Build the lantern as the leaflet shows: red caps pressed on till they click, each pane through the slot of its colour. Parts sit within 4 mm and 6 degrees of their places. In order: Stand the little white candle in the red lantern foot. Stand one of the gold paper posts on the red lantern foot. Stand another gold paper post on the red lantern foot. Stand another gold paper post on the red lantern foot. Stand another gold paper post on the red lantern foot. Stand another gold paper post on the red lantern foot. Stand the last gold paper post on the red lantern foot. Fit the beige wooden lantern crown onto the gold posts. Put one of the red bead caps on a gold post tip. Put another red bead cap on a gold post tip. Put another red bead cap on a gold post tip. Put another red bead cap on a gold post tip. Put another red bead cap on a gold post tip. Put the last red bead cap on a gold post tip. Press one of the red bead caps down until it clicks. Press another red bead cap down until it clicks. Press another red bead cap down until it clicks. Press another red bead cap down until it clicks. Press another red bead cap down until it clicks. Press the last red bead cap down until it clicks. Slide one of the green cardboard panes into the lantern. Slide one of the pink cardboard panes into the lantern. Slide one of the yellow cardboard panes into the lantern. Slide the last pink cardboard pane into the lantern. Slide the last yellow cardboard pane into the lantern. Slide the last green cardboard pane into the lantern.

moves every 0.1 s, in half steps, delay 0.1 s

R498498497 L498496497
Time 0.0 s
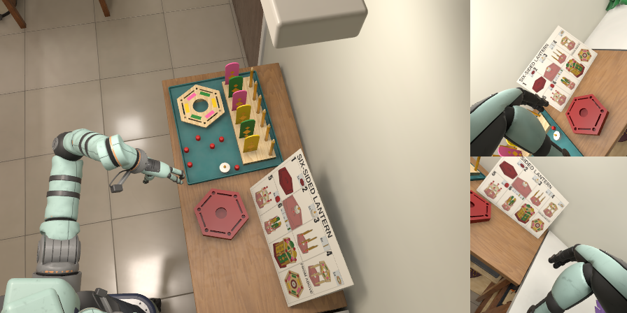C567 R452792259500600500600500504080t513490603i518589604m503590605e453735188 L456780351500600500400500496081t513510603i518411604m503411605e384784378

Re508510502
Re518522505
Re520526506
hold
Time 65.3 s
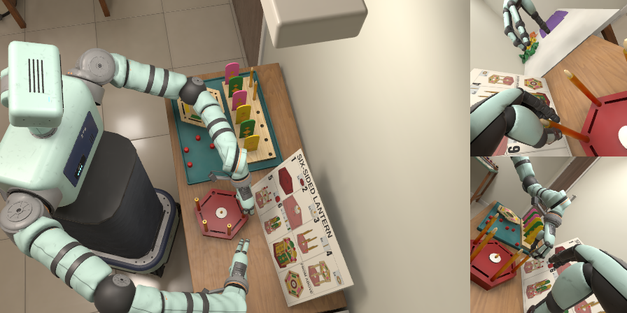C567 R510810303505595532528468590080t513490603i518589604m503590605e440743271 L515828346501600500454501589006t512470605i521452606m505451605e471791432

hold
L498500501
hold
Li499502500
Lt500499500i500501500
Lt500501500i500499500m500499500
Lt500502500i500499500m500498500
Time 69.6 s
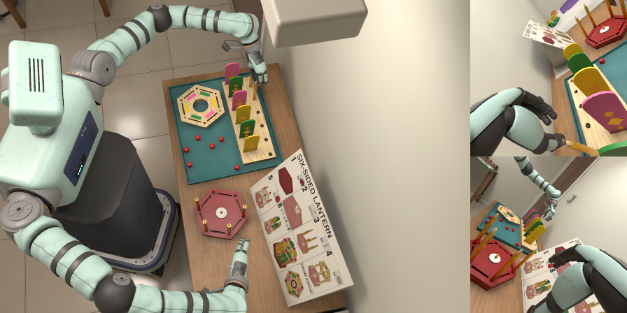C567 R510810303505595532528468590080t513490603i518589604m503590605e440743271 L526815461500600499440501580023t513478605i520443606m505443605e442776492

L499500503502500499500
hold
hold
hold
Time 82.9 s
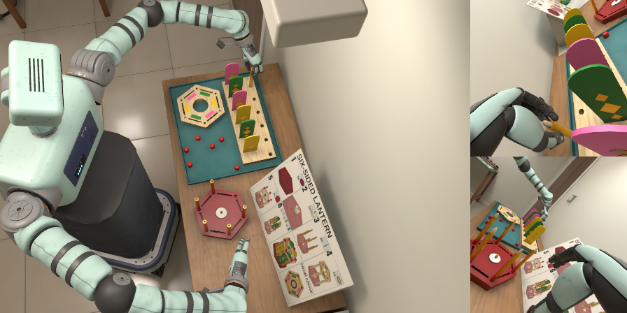C567 R510810303505595532528468590080t513490603i518589604m503590605e440744271 L522828477501600500427501568014t512474605i520448606m505447605e434775497

L497496499t500495500i500506500m500505500
Lt500495500i500507500m500505500
Lt501497499i499503499m500501499
hold
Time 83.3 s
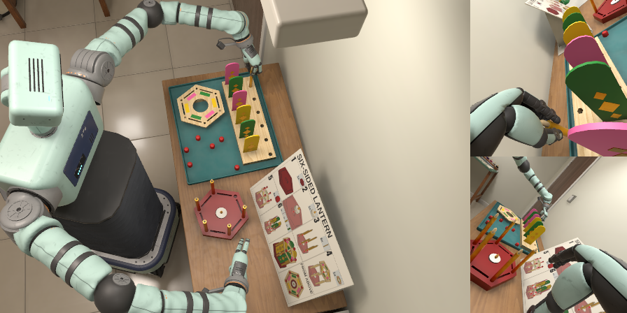C567 R510810303505595532528468590080t513490603i518589604m503590605e440743271 L522829477501600500427501568006t512471605i521453606m505451606e434776497

Li499500499
hold
hold
hold
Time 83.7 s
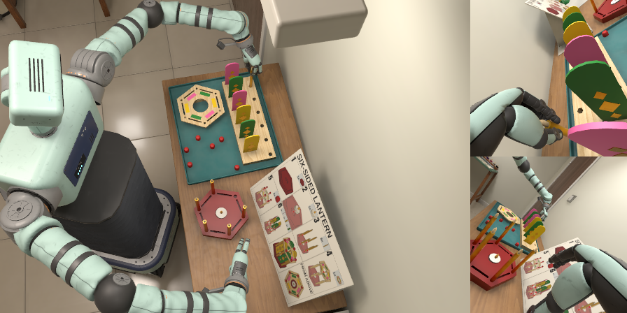C567 R510811303504595532528468590080t513490603i518589604m503590605e440744271 L522829477501600500427501568006t513471605i520453606m505451605e434776497

hold
L498496497
L497496495
hold
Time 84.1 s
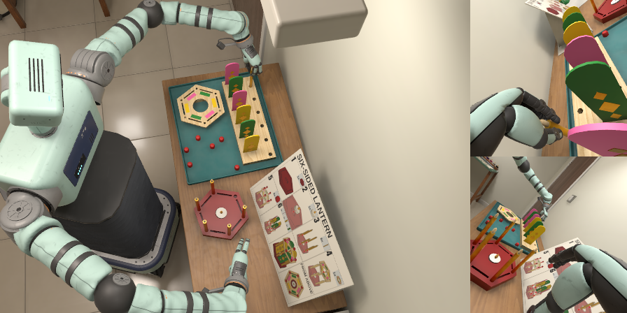C567 R510810303505595532528468590080t513490603i518589604m503590605e440744271 L522829477501600500427501568006t513470605i520453606m505451605e434776497

hold
L497478499
L498460497
L503454486
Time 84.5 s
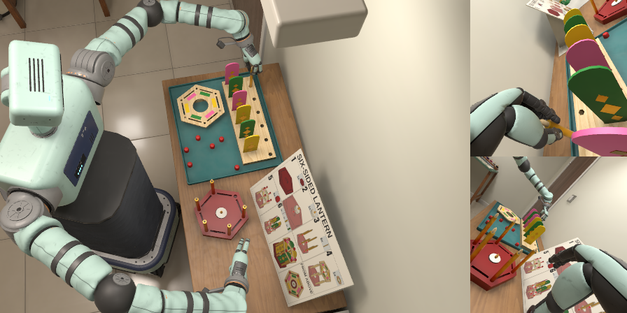C567 R510810303504595532528468590080t513490603i518589604m503590605e440744271 L522826477501600500427501568006t513470605i520453606m505451605e434775497

L513456472t499498499m500501500
L529460446
L541464419
L541470405
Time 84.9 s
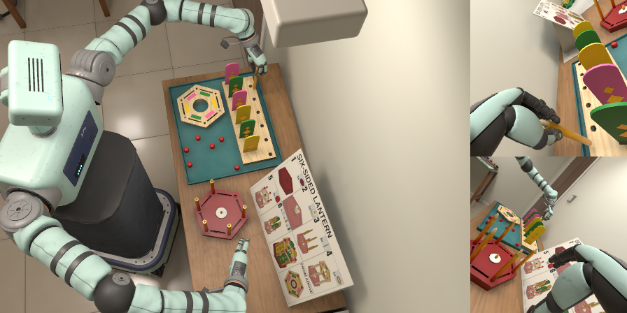C567 R510810303505595532528468590080t513490603i518589604m503590605e440744271 L527818468500600500427500568007t512471604i520453606m506451605e438771496

L538472400
L530476395
L525480394
L516482392
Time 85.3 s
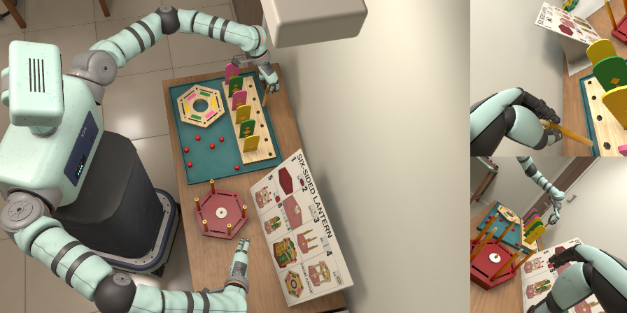C567 R510811303505595532528468590080t513490603i518589604m503590605e440743271 L535813446500600500427500568007t512471604i520453606m506451605e449773488

L511484391
L504488391
L496492391
L487496392
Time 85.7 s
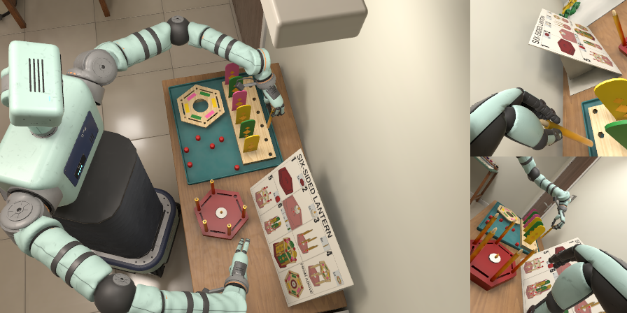C567 R510811303505595532528468590080t513490603i518589604m503590605e440743271 L538811422500600500427500568007t512471604i520453606m506451605e459774478

L479498393
L470500394
L462504396499500498500
L453510402
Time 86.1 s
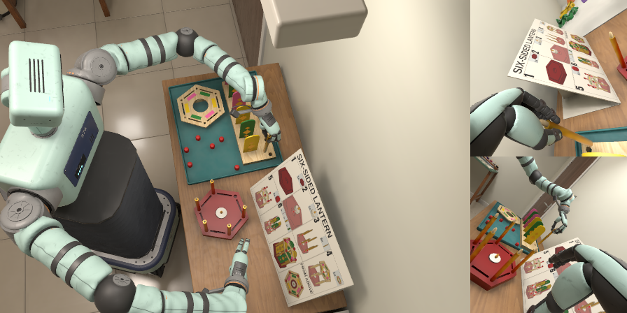C567 R510811303505595532528468590080t513490603i518589604m503590605e440743271 L533812398501600500427500568007t512471604i520453606m506451605e465776469

L447512406
L440516410
L435518413
L429522422
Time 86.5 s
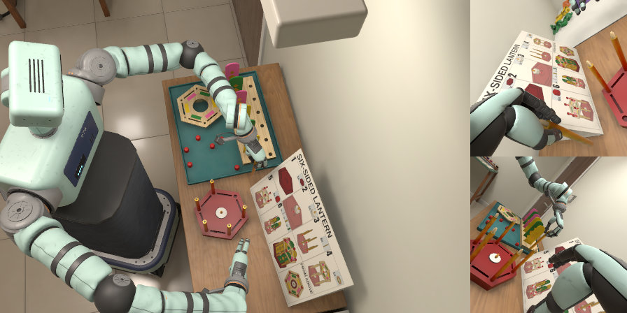C567 R510811303505595532528468590080t513490603i518589604m503590605e440743271 L522815377501600500427501568007t512471604i520453606m506451605e469780459

L428526432t501498500
L444526453
L461522473
L481512489
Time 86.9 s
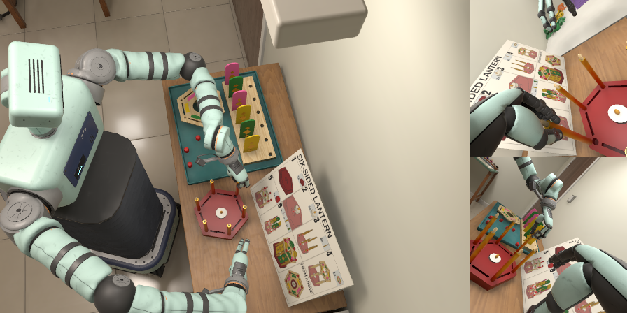C567 R510811303505595532528468590080t513490603i518589604m503590605e440743271 L508821364501600500427501568007t512471605i520453606m506451605e470786452

hold
hold
hold
hold
hold
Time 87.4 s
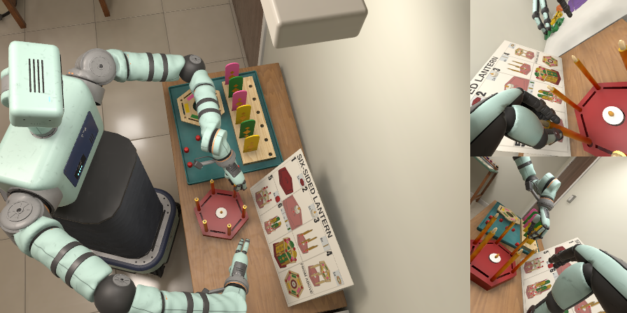C567 R510811303505595532528468590080t513490603i518589604m503590605e440743271 L507823363501600500427501568007t513471605i520453606m506451605e470787451

L498498504
hold
hold
hold
L501500502
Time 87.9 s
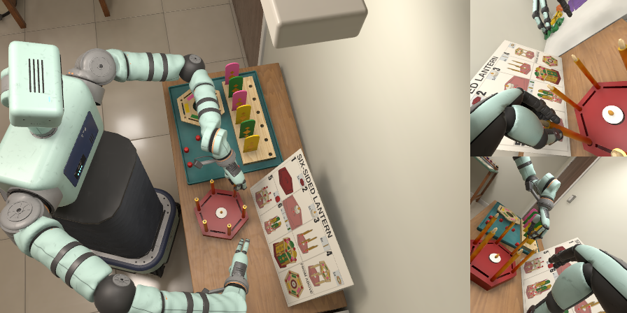C567 R510811303505595532528468590080t513490603i518589604m503590605e440743271 L507823364501600500427501568007t513471605i520453606m506451605e470787451

L502502503
L499502503
L498504501
L498508501
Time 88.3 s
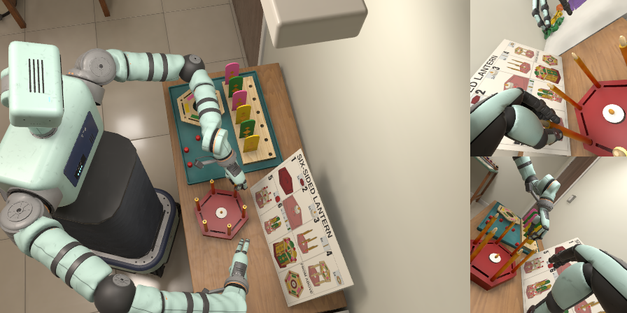C567 R510811303505595532528468590080t513490603i518589604m503590605e440743271 L508824364501600500427501568007t513471605i520453606m506451605e469787451

L498510501
L497512499
L496510498
L497504499
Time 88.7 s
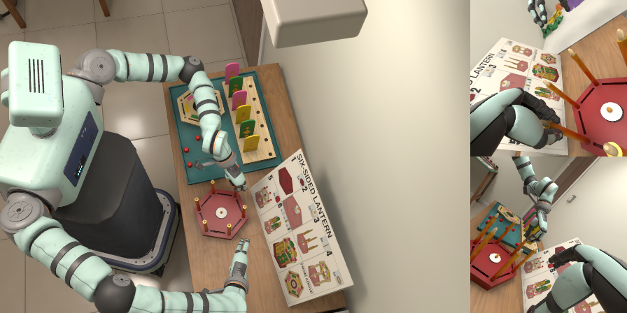C567 R510811303505595532528468590080t513490603i518589604m503590605e440743271 L508827364501600500427501568007t513471605i520453606m506451605e469789451

hold
hold
hold
hold
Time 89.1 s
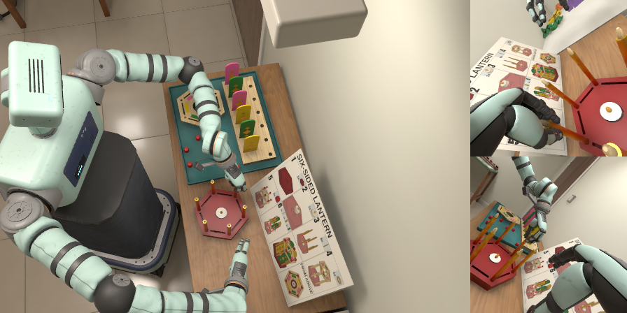C567 R510810303505595532528468590080t513490603i518589604m503590605e440743271 L508827364501600500427501568007t513471605i520453606m506451605e469790451

hold
Lt500499500
Li500501500
Lt500501500i500499500m500499500
Lt500501500i500498500m500498500
Lt500502500i500497500m500497500
Lt500503500i500497500m500497500
Lt500505500i500493500m500495500
hold
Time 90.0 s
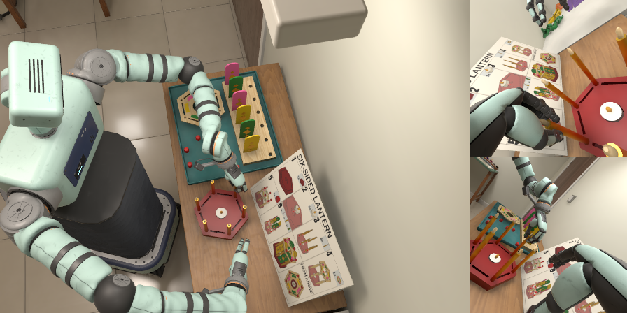C567 R510811303505595532528468590080t513490603i518589604m503590605e440743271 L508827364501600500427501568012t512473605i520450606m506448605e469790451

Lm500498500
Li500499500
L498494501t501501500i500499500m500499500
L498480501t501502500i500498500m500498500
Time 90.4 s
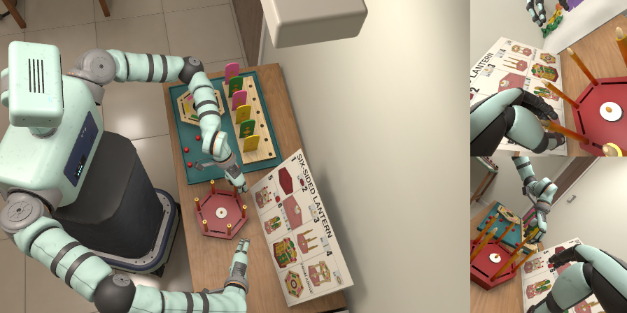C567 R510811303505595532528468590080t513490603i518589604m503590605e440743271 L508827364501600500427501568020t512477605i520444606m506445605e469790451

L498462501
L497446502500502500500
L493440507500504500500t500502500i500499500m500498500
L485448521500508500500t500507500i500493500m500493500
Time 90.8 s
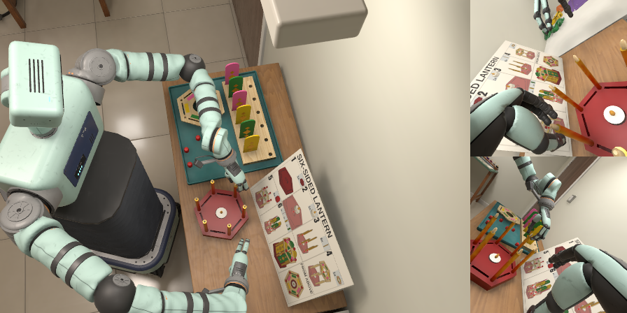C567 R510811303505595532528468590080t513490603i518589604m503590605e440743271 L508820364501600500427501569023t513479605i520443606m506443605e470786451

L477460541500514500500t500512500i500488500m500488500
L464478566500522500500t500516500i500484500m500484500
L455496581500528500500t500517500i500483500m500483500
L454510587501532502500i500488499e448498586
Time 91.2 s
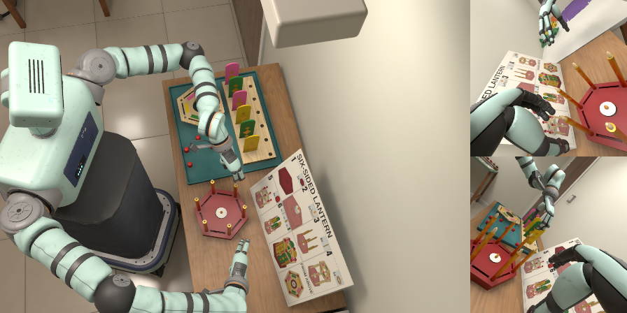C567 R510811303505595532528468590080t513490603i518589604m503590605e440743271 L503812372502600499435502576045t513489605i520431606m506432606e468780462

L454518587501534502500
L458524582501536502500
L459528576501536502500
L462528574501536502500
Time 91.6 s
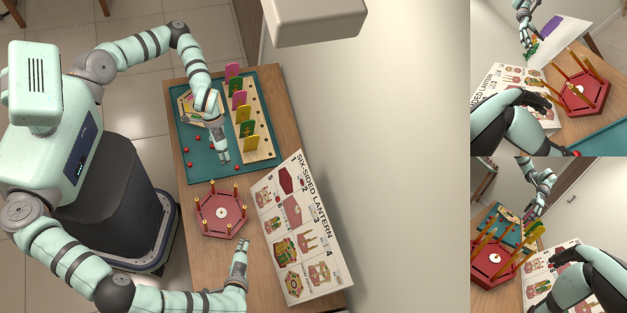C567 R510810303505595532528468590080t513490603i518589604m503590605e440743271 L493816391501600499456501590069t513501605i521420605m506420606e456779480

L462530574500536500500
L464532573500536500500
L464532573503534501500
L465534575503534501500
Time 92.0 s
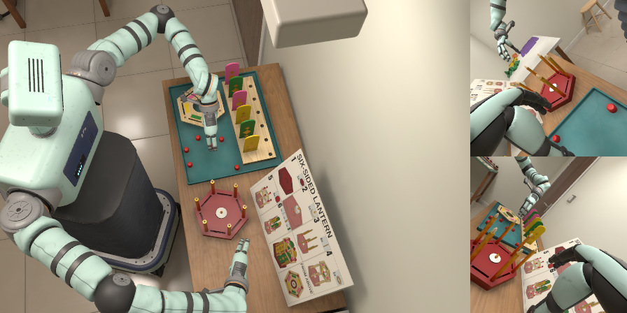C567 R510810303505595532528468590080t513490603i518589604m503590605e440743271 L485823407502600499482501598069t513501605i521420605m506420606e443775492

L463538576501536502500e455496526
L463542579500536500500
L462544581502532499500
L463546579503528501500
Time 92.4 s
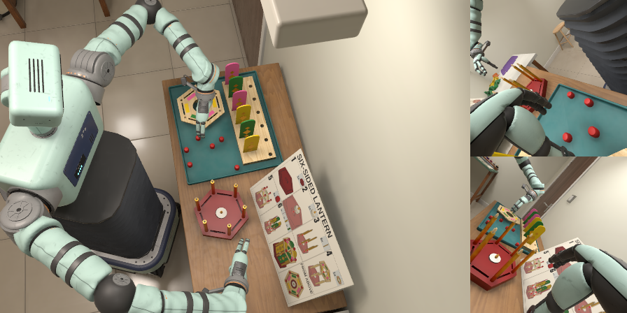C567 R510811303505595532528468590080t513490603i518589604m503590605e440744271 L477832424501600499509501600069t513501605i521420605m506420606e432772498

L465548572503526501500
L476540551502518499500
L487528528502510499500
L493512512
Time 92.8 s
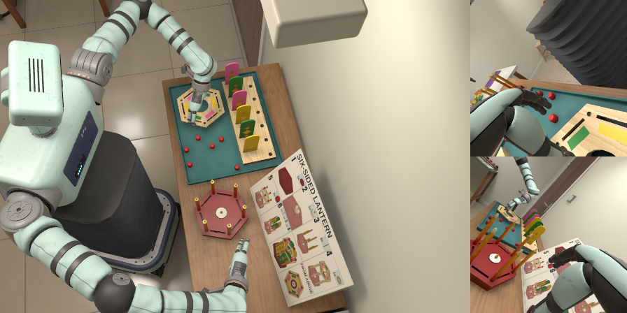C567 R510810303505595532528468590080t513490603i518589604m503590605e440744271 L471842439502600499527501596069t513501605i521420605m506420606e425772501

L497502502
hold
hold
hold
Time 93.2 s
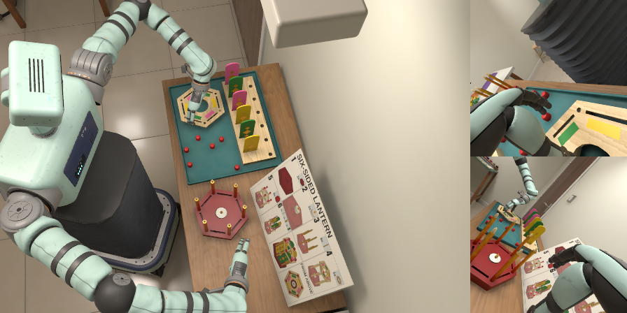C567 R510811303505595532528468590080t513490603i518589604m503590605e440744271 L470844440502600500529500596069t513501605i521420605m506420606e424773501

hold
L499496498
L498496497
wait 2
L497498499
L497512499499500503500
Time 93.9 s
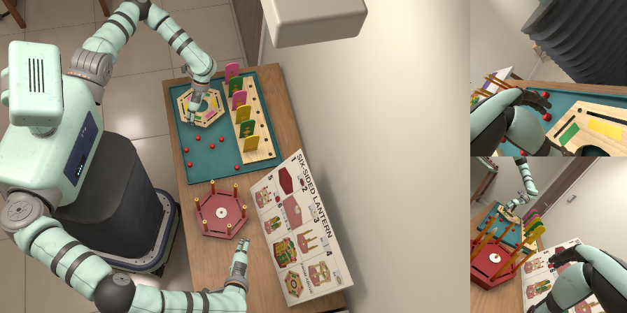C567 R510810303505595532528468590080t513490603i518589604m503590605e440744271 L470844440502600500528500596069t513501605i521420605m506420606e424773501

L497528499t500499500i499504500m500502500
L497534499t500497500i499506500m500505500
L497530499i500506500
L497518499t500497499i500506500m500505499
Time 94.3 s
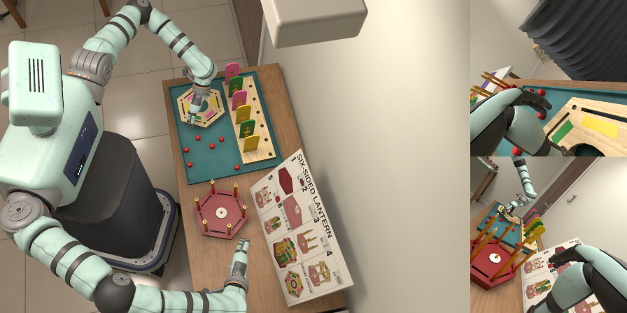C567 R510810303505595532528468590080t513490603i518589604m503590605e440744271 L470849440500600499528501596065t513500605i520423605m506422606e425777500

Lt500497499i500506500m500505499
Lt500497500i500506500m500505500
Lt500495500i500505500m500505500
Lt500494500i500500501m500505500
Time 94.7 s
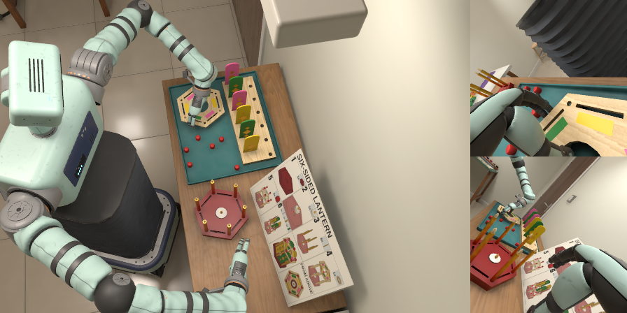C567 R510810303505595532528468590080t513490603i518589604m503590605e440744271 L470852440500600499528501596055t513496604i520430605m506428605e425779500

Lt499500500i500499500m500505500
Lt500499500i500501500m500500501
Lt500492500i500505500m500503500
Lt501485499i500507499m500506499
Lt501482499i499509499m500508498
hold
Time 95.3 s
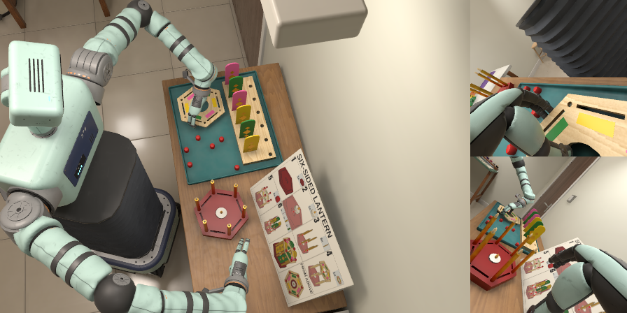C567 R510810303505595532528468590080t513490603i518589604m503590605e440744271 L470852440500600499528500596049t513493605i520432605m506432605e424779500

Lt501482498i499510499m499509498
L497494499
L498482497
L499466491
L502450470
L507442444500498500500
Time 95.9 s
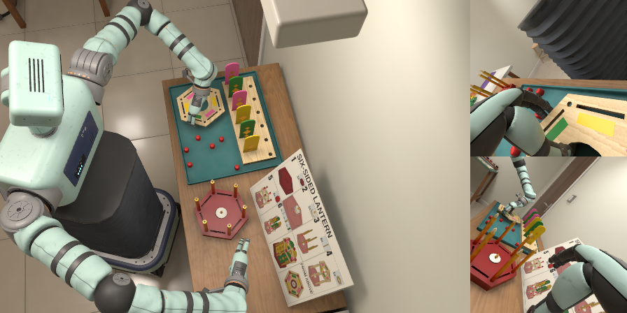C567 R510810303505595532528468590080t513490603i518589604m503590605e440744271 L470849439501600499529500596049t513493605i520432605m505432605e425777500

L511440424
L511438414500498500500
L513440409500496500500
L513444406500496500500
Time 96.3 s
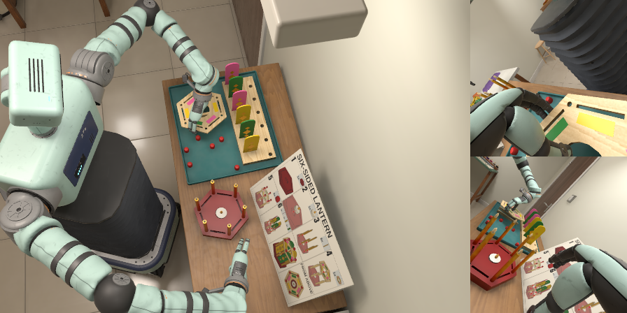C567 R510810303505595532528468590080t513490603i518589604m503590605e440744271 L473836424500600500527500596049t513493605i520432605m505432605e433776497

L515448405499496498500
L517450404497496499500
L517452404497496499500
L516456402500496500500
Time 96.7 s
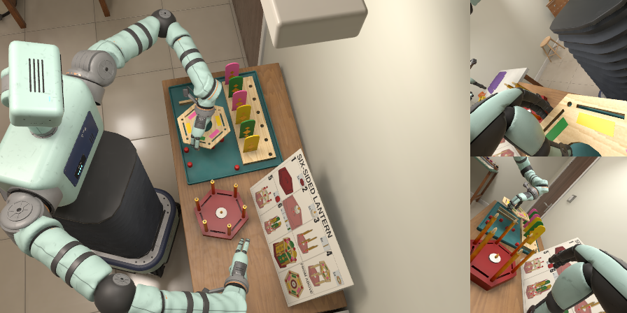C567 R510810303505595532528468590080t513490603i518589604m503590605e440743271 L476825403501600500524500597049t513493605i520432605m505432605e447779488

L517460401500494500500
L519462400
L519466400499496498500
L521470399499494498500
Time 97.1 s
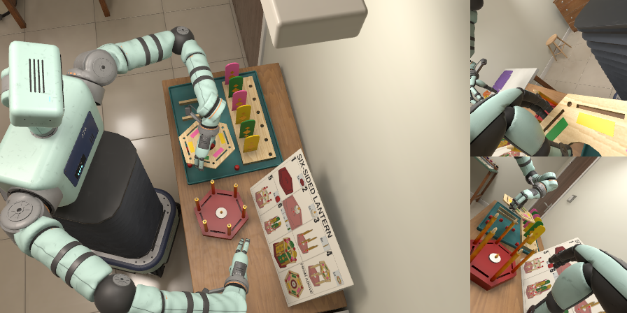C567 R510811303505595532528468590080t513490603i518589604m503590605e440743271 L481817382500600500521500598049t513493605i520432605m505432605e462781471

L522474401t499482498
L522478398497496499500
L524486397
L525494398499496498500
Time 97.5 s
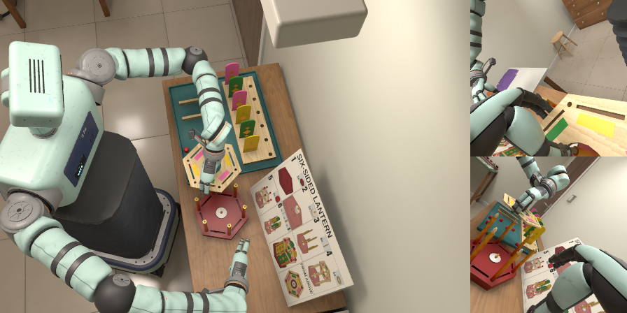C567 R510811303505595532528468590080t513490603i518589604m503590605e440743271 L486812359500600500518500598049t512493604i520432605m505432605e473779450

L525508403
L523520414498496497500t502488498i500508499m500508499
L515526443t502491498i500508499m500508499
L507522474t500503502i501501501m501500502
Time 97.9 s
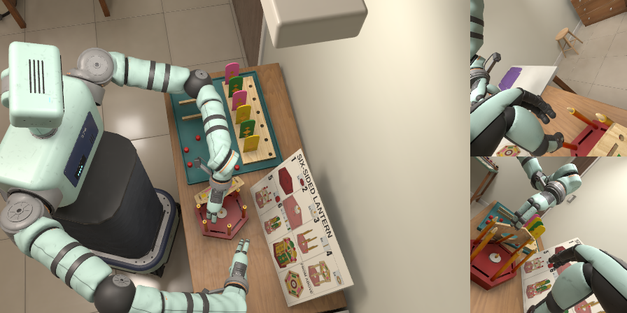C567 R510811303505595532528468590080t513490603i518589604m503590605e440743271 L492813337501600500516500599021t513475603i519442604m505441603e476779429

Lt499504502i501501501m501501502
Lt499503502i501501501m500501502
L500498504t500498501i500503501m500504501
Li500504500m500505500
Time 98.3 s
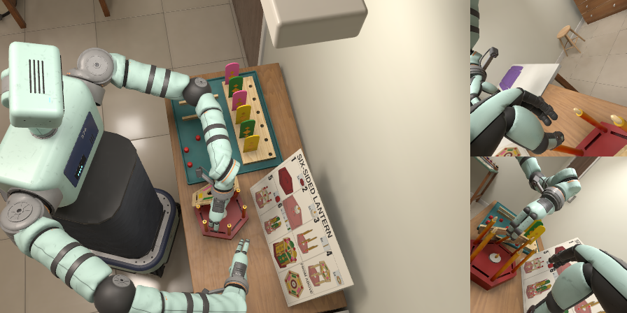C567 R510811303505595532528468590080t513490603i518589604m503590605e440743271 L493816334502600499515500599018t513475604i520446605m506445605e476781425

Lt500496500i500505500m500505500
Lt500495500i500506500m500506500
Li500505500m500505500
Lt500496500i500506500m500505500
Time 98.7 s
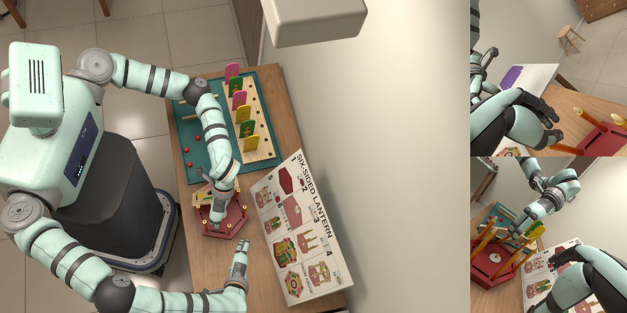C567 R510811303505595532528468590080t513490603i518589604m503590605e440743271 L493817334502600499515500599008t513471604i520451606m505451605e476781425

Lt500499500i500503500m500501500
L494488506501504497500t500507500i500491500m500492500
L487476513500508493500t500513500i500485500m500485500
L477470527500514488500t500518500i499484500m500482500
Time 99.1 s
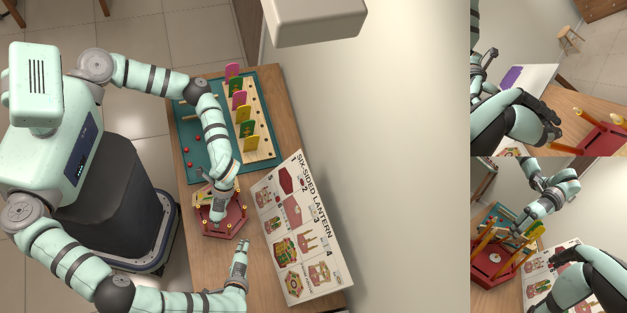C567 R510811303505595532528468590080t513490603i518589604m503590605e440743271 L493816334502600499516500599004t513470605i520454606m505452605e476780426

L468468542501522483500t500519500i500480500m500481500
L462476548500526478500t500519500i500480500m500482500
L463486550498528478500
L466494548496528479500i500493499
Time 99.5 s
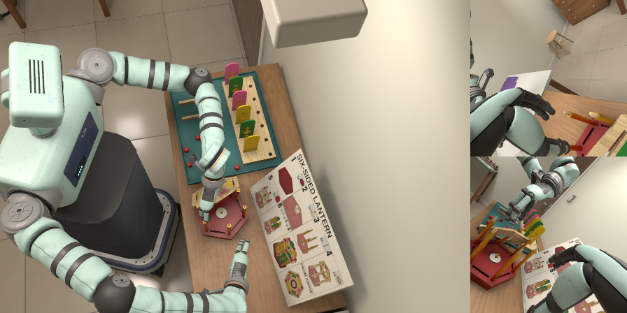C567 R510811303505595532528468590080t513490603i518589604m503590605e440743271 L487810342515599498531497595048t513491605i520431606m506430606e476778434

L469500544496528479500
L472506542496528479500
L474510541496528479500
L474512541494528480500
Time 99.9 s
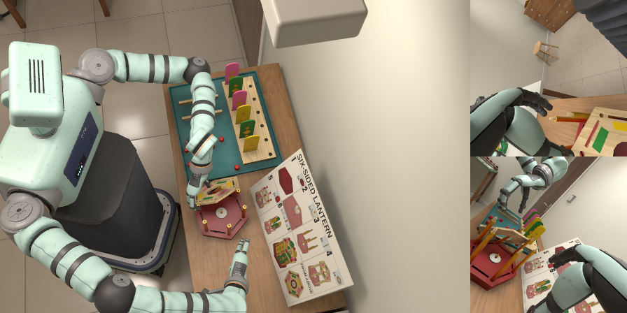C567 R510811303505595532528468590080t513490603i518589604m503590605e440743271 L481810351531595490549494587062t513498605i520424605m506423606e474781445

L474516538493528481500
L478520536491528482500
L479522535491528482500
L481526534490528480500
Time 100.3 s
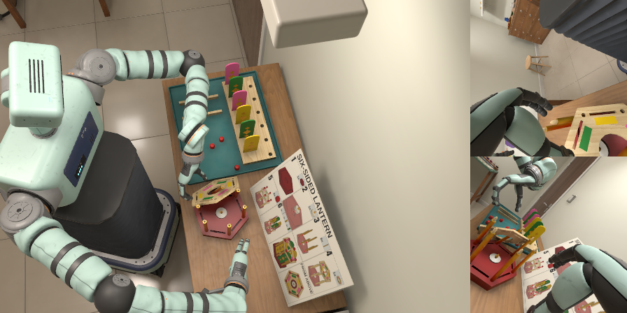C567 R510811303505595532528468590080t513490603i518589604m503590605e440743271 L476814359541588476565490575062t513498605i520424605m506423606e469786455

L482528531488528481500
L483532530488528484500
L487536528488528484500e455538534
L489542524488528484500
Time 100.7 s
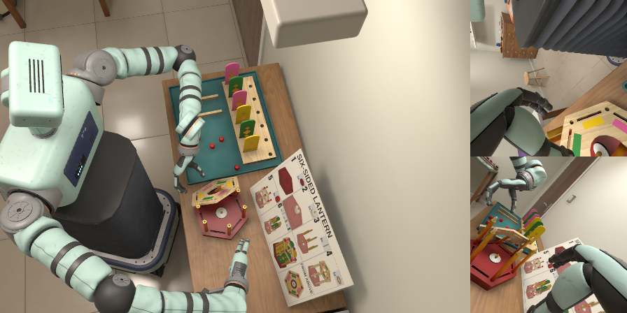C567 R510811303505595532528468590080t513490603i518589604m503590605e440743271 L473821365546579459578486560062t513498605i520424605m506423606e460793465

L491546520486530485500
L498552508484530486500
L506556498484528486500
L508548490488522489500
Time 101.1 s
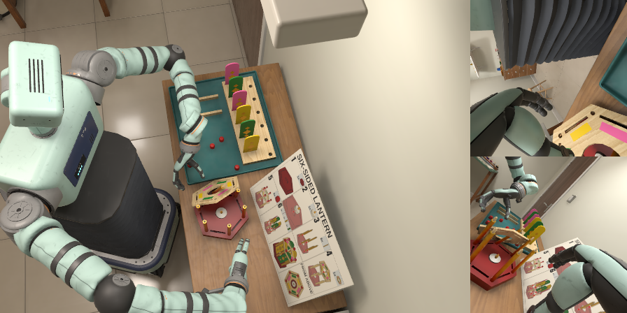C567 R510810303505595532528468590080t513490603i518589604m503590605e440743271 L472831368543568441588482543062t513498605i520424605m506423606e451801470

L509532485492516491500
L506516487495508496500
L501504494499502498500
hold
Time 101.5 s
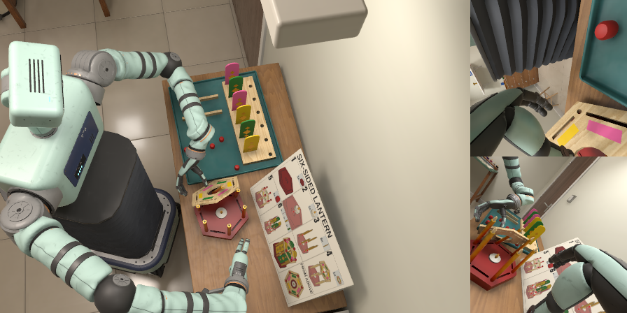C567 R510811303505595532528468590080t513490603i518589604m503590605e440743271 L474839365538561431592480533062t513498605i520424605m506423606e448806467

hold
L501500494
L506506487500502500500
L507510481
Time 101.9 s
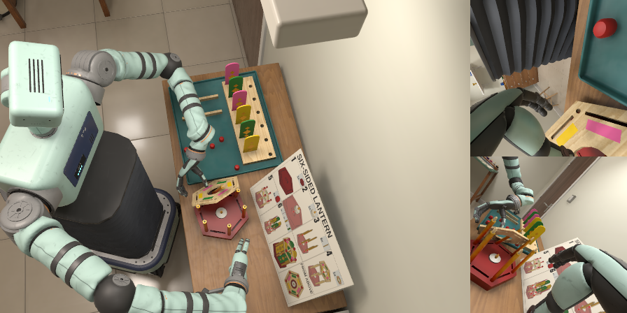C567 R510810303505595532528468590080t513490603i518589604m503590605e440743271 L474839365539561431592479534062t513498605i520424605m506423606e448807466

L509514480t500498500i500504500m500503500
L506510484t500496500i500506500m500505500
L505506490t500496500i500506500
L501502494t500496500i500506500m500505500
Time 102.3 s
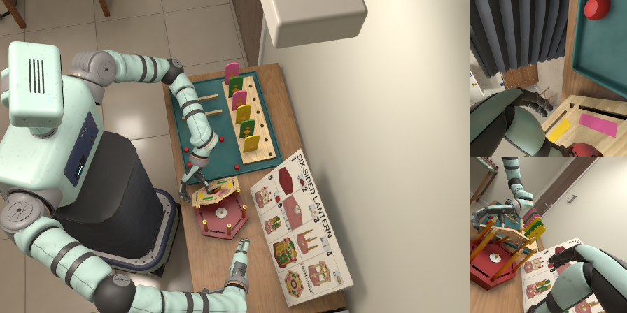C567 R510811303505595532528468590080t513490603i518589604m503590605e440743271 L476843361538561431592480533058t513497605i520427605m505426606e450808462

Lt500496500i500506500m500505500
Lt500501500i500501500m500505500
Lm500502500
Lt500493500i499503500m500502499
Lt500485500i499507500m500505499
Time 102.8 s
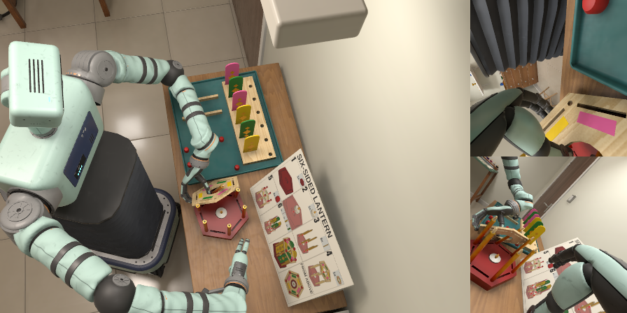C567 R510811303505595532528468590080t513490603i518589604m503590605e440743271 L476843360538561431592480533051t513495605i520431605m505431605e450809461

Lt501480498i499509499m500508498
Li499509499
Lt500481498i499510499m500509498
Lt500482498
hold
L498494501
L498490501
L498486501
